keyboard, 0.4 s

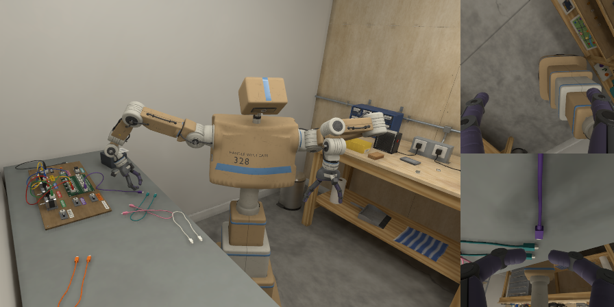R -423 777 1358, 54 84 -2, 5 0 100, 25, tips 0 -21 130, 0 21 130. L 421 619 1059, 0 100 0, -100 0 -3, 126, tips 0 75 146, 0 -74 147. Base. Camera 814, 2 38 92, 100 -6 0

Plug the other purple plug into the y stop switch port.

R> f24 w2 q1
